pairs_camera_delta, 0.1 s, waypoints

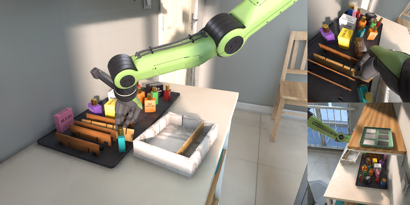R -108 77 719, -32 90 29, 42 -14 90, 0, tips 15 39 124, 24 52 126, 6 53 125, -10 41 58. Base. Camera 1189, -1 -91 -41

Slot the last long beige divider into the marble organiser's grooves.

position x=+0 y=-29 z=-13 rotation rx=+0.5 ry=+0.0 rz=+0.1 thumb thumb_x=+1 thumb_y=+11 thumb_z=-4 index index_x=-2 index_y=-6 index_z=-2 middle middle_x=+0 middle_y=-4 middle_z=-2 ring ring_x=+0 ring_y=+1 ring_z=-2 | base forward=+0 left=+0 turn_left=+0.0
